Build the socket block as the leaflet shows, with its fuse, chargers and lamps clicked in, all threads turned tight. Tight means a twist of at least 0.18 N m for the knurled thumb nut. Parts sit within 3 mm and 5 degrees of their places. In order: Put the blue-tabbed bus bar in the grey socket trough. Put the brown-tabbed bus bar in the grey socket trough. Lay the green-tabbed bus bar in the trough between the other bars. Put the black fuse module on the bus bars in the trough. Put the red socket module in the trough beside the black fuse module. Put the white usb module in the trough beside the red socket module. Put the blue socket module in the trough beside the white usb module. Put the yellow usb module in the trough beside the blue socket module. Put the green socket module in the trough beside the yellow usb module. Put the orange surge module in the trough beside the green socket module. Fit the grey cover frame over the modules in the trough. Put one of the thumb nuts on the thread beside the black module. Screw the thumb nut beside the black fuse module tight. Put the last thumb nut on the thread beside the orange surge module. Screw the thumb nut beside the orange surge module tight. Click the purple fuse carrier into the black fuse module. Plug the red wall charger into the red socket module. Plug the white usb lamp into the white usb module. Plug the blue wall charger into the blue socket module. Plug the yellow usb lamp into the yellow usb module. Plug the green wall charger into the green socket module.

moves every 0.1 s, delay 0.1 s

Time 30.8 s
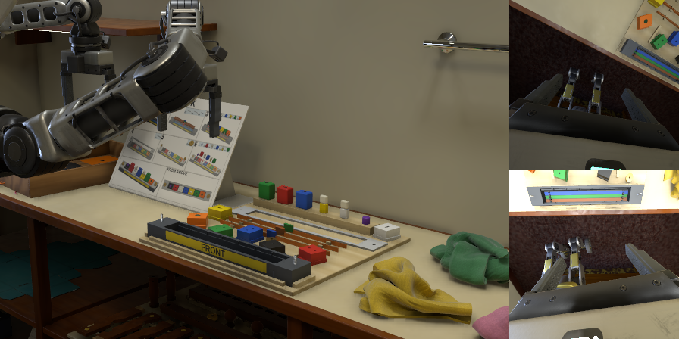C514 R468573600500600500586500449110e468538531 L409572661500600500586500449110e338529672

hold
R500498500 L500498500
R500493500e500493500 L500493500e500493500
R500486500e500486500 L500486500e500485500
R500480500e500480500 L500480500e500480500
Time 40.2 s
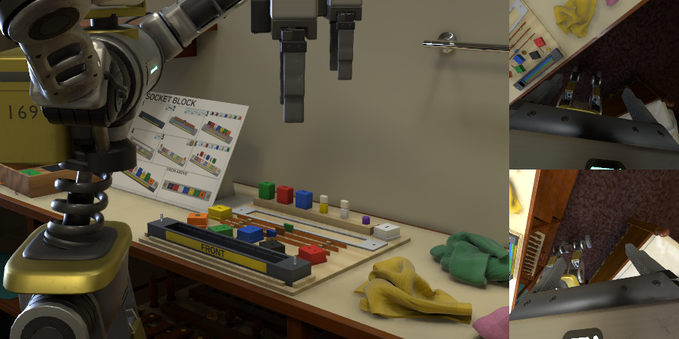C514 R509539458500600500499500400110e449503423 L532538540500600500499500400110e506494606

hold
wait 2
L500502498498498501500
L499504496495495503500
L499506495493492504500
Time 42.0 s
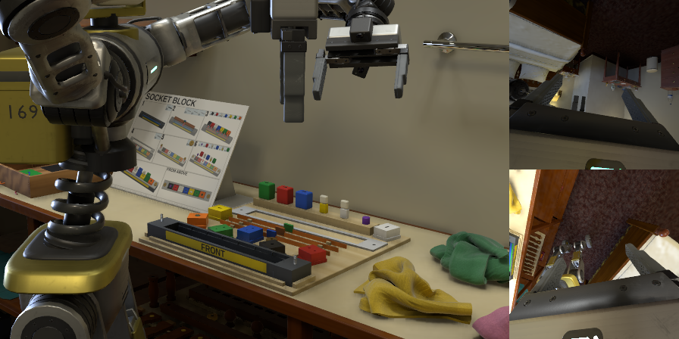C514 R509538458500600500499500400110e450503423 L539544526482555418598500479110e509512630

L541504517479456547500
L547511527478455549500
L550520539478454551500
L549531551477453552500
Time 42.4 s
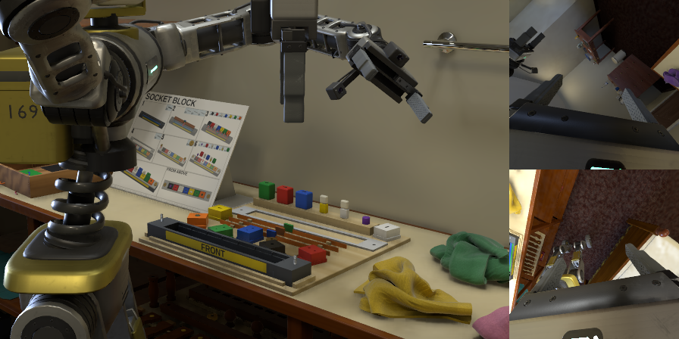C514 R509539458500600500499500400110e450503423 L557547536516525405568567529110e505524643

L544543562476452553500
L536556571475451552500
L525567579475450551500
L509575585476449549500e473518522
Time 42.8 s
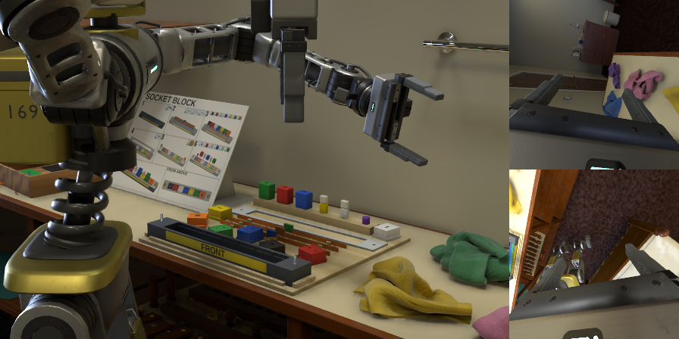C514 R509539458500600500499500400110e450503423 L575568564562526426476596514110e496534655

L492580589478448546500e472513520
L475581590480446544500e471509519
L458578592480443542500e468509518
L445566591482441538500e466505517
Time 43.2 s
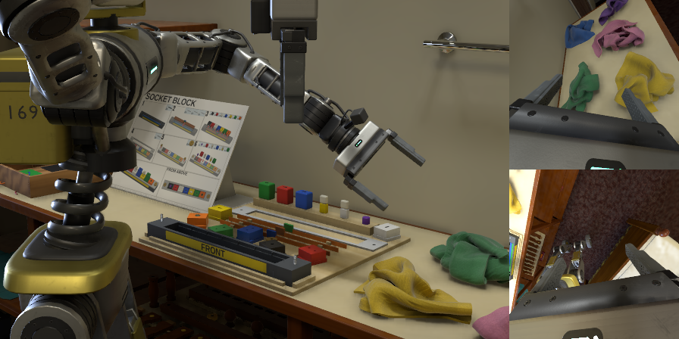C514 R509539458500600500499500400110e450504423 L569603603574560471435554446110e483540664

L440550583484443533500e466500515
L442534569485448527500e469497512
L447521555486453522500e472497509
L452513543488458519500e475497507
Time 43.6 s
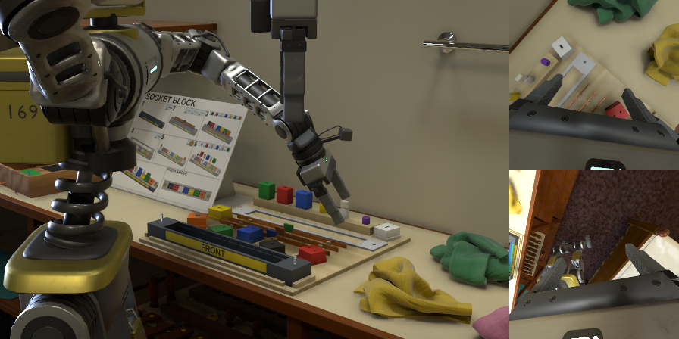C514 R509539458500600500499500400110e450503423 L544623637547588506486513402110e468541671

L456508533489462516500e479497505
L459505525490466514500e479496504
L462503518491470512500
L466501512492474511500
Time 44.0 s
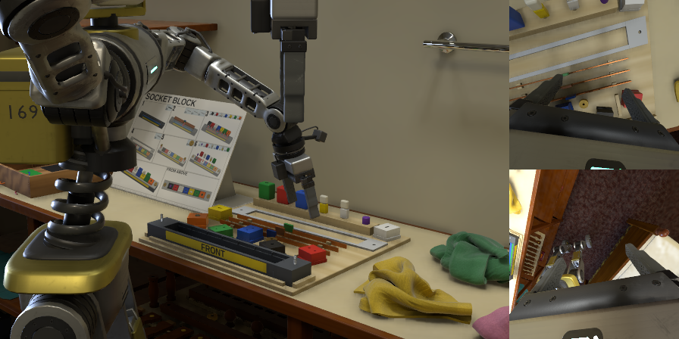C514 R509538458500600500499500400110e450503423 L525626650520598509540500408110e457540674

L471500508493478510500
L476500505494482508500
L481500503495486507500
L487499501496490505500
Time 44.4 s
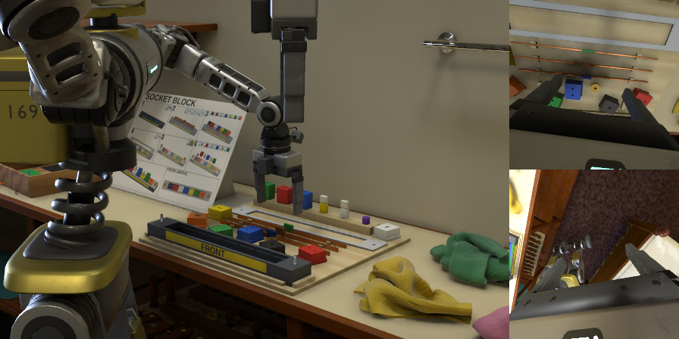C514 R509539458500600500499500400110e450503423 L512626654504600503567499425110e450539675

L492499501498494503500
hold
hold
L500502500500500500460
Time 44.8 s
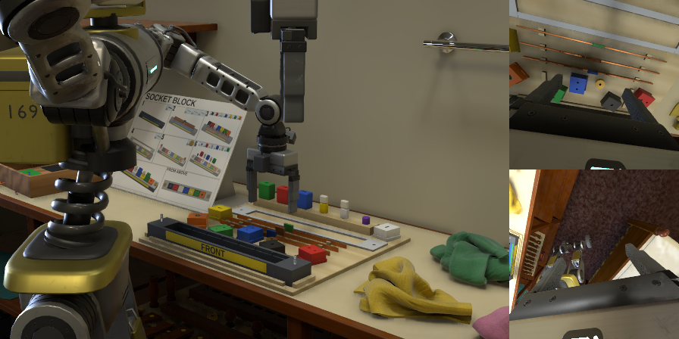C514 R509539458500600500499500400110e450503423 L509626654500600500572500431110e449538675

L497514501500499500460
L495528502500498500460
L496534501500499500470
L499531500
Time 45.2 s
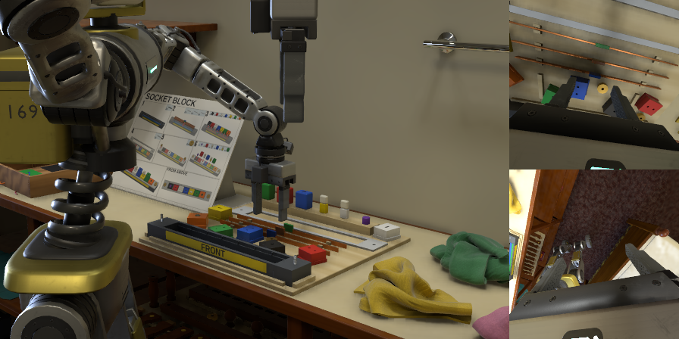C514 R509539458500600500499500400110e450503423 L508634655500600500574500432049e451539675

L500521500
L501511500
L500504500
L500501500
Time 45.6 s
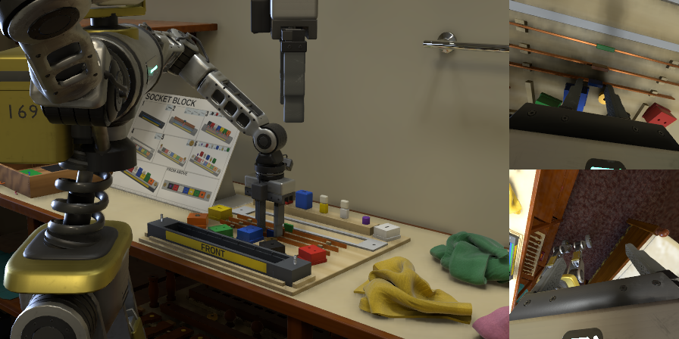C514 R509539458500600500499500400110e450503423 L508642654500600500573500432040e456542674

hold
L500500500500500500480
hold
hold
hold
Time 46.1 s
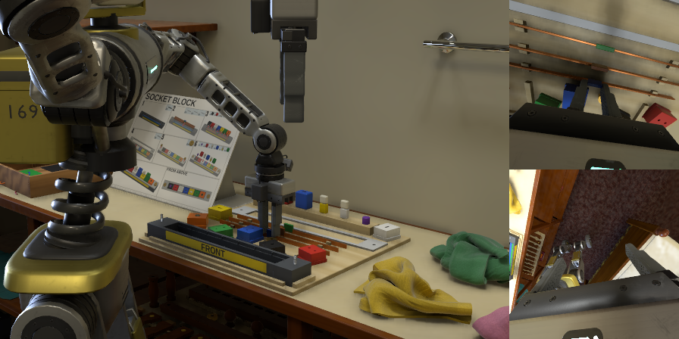C514 R509539458500600500499500400110e450503423 L508642654500600500573500432025e456542674

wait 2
L500495500
L500491500
L500487500
L499485499
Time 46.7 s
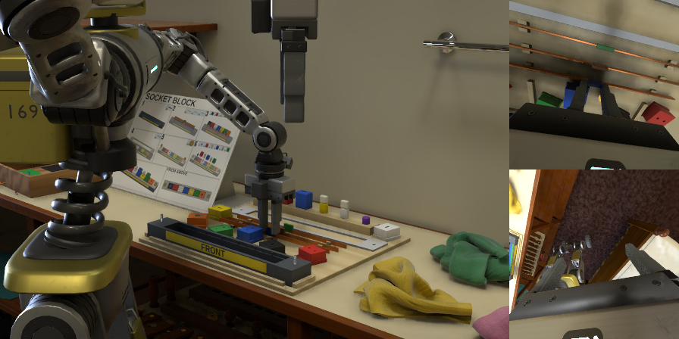C514 R509539458500600500499500400110e450503423 L508640655500600500573500432025e455541674

L496485496
L491486490
L483488480
L475490471
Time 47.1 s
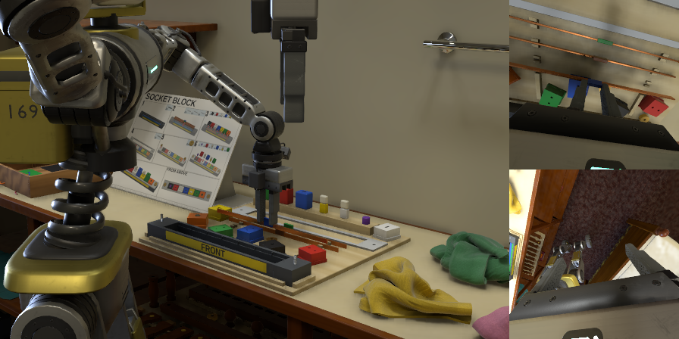C514 R509539458500600500499500400110e450503423 L506634652500600500573500432025e450539675

L470494467
L469496466
L470499466
L472500468
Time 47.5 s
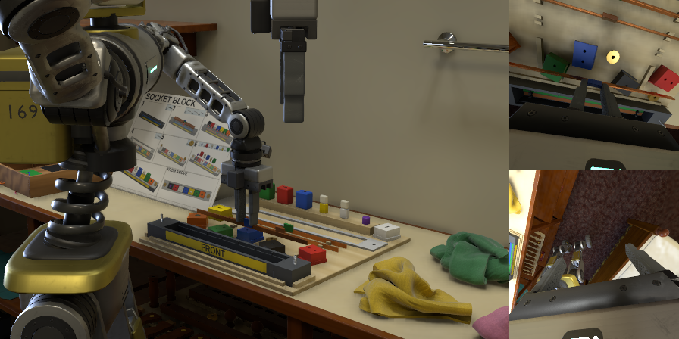C514 R509539458500600500499500400110e450503423 L492631637500600500573500432025e444538675

L479502476
L487504485
L494503493
hold
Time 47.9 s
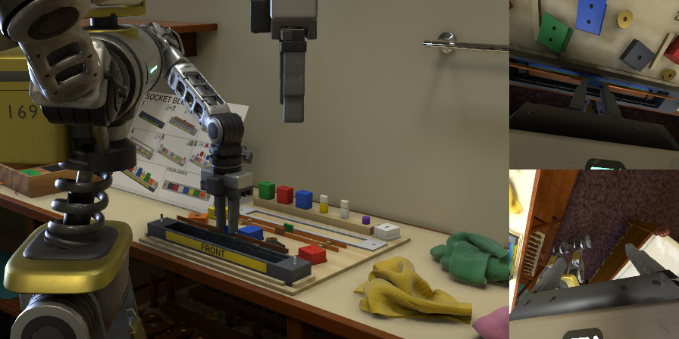C514 R509539458500600500499500400110e450503423 L484632629500600500573500432025e445538675

hold
hold
L500500500504499497500
L499500499506499495500
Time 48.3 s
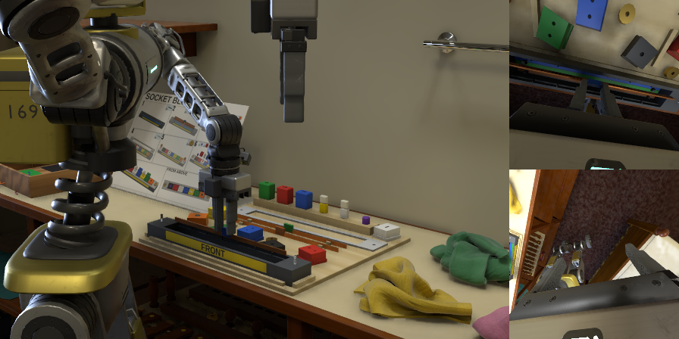C514 R509539458500600500499500400110e450503423 L484632628502600502574500433025e445539675

L499500499504500496500
hold
hold
L500510500500501500500
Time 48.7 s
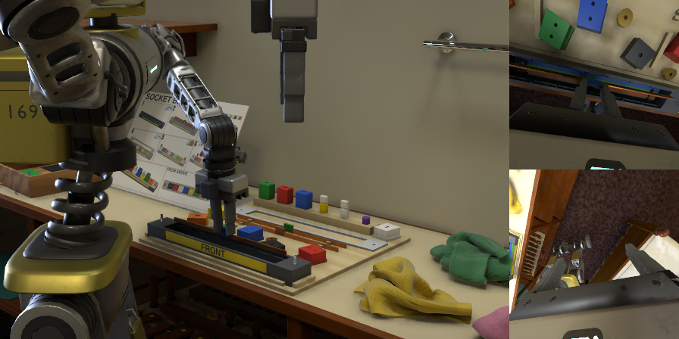C514 R509539458500600500499500400110e450503423 L484632628505600506574500433025e446539675

L500520500501501500500
L501518501
L501510500
L500506500
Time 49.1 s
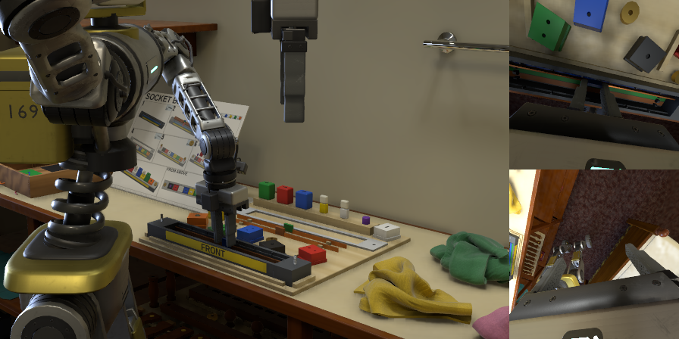C514 R509539458500600500499500400110e450503423 L484639628505600507573501432025e450541675

L499506500
L500504500
hold
hold
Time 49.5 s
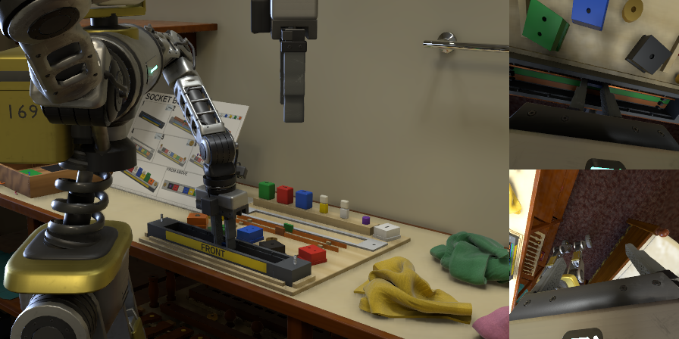C514 R509539458500600500499500400110e450503423 L484641628505600506573500432025e452542674

L500500500500500500512
hold
hold
hold
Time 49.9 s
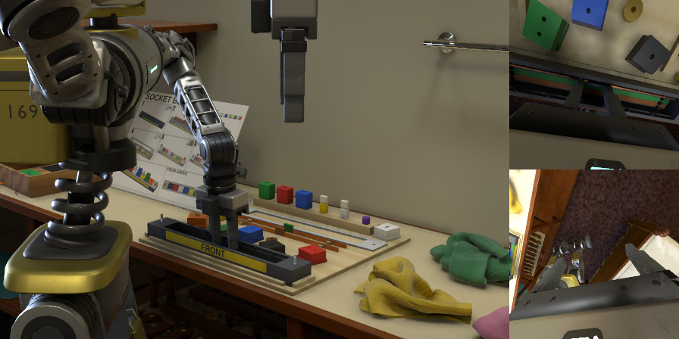C514 R509539458500600500499500400110e450503423 L484641628505600506573500432037e452542674

hold
hold
hold
hold
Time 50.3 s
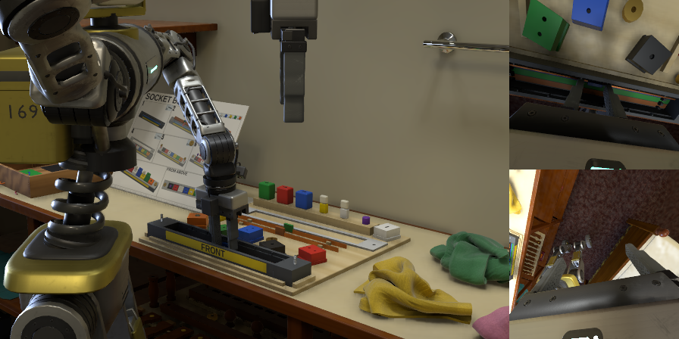C514 R509539458500600500499500400110e450503423 L484641628505600506573500432037e452542674

L500496500
L500492500
L500489500
L501488501500500500503
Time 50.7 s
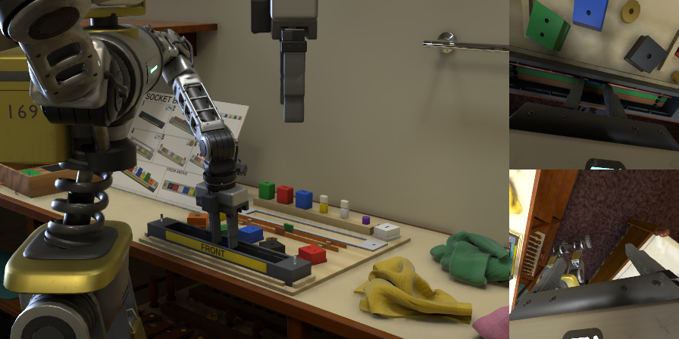C514 R509539458500600500499500400110e450503423 L484638628505600506573500432037e450541675

L504489505
L509490511
L518493520499500501500
L526495529498500502500
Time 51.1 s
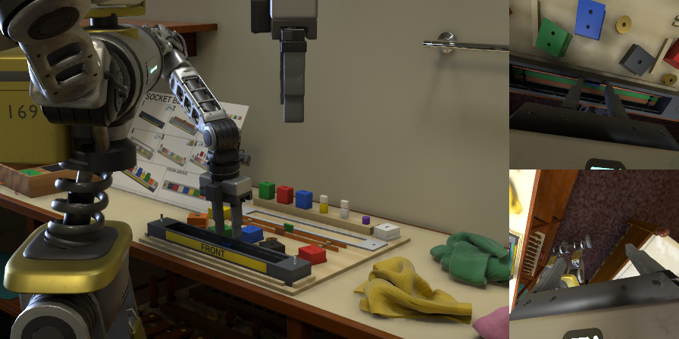C514 R509539458500600500499500400110e450503423 L487634631505600506573500432040e447539675

L531497533
L531498534498500501500
L531499535498500502500
L531500535
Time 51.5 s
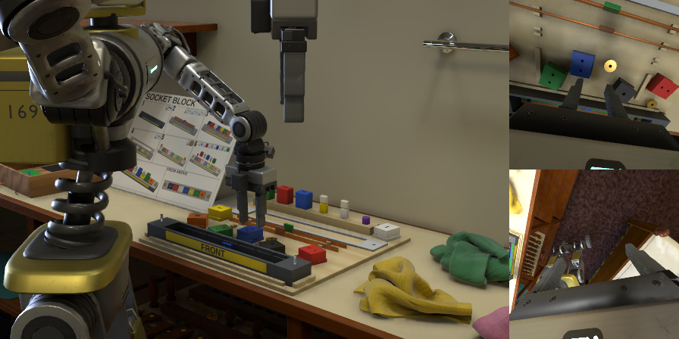C514 R509539458500600500499500400110e450503423 L502633648502600502573500432040e447538675

L531501533499500501500
L529501531498500501500
L521502524
L512501515
